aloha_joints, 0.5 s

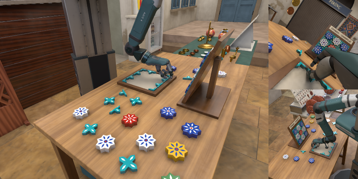R joints -37 100 107 -88 7, 365 251 30, 29 31 -91, 79 46 41, 7, tips 15 31 124, 16 63 126, 6 44 74. Torso joints 935. Base. Camera 954 -259 392, -77 41 -49, 48 87 -4
[-0.641, 1.739, 1.861, -1.533, 0.122, 0.08, 0.015, 0.031, 0.124, 0.016, 0.063, 0.126, 0.006, 0.044, 0.074, 0.935, 0.000, 0.000, 0.000]

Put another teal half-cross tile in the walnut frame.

[-0.644, 1.742, 1.868, -1.543, 0.123, 0.17, 0.015, 0.024, 0.124, 0.015, 0.067, 0.126, 0.006, 0.044, 0.074, 0.935, 0.000, 0.000, 0.000]
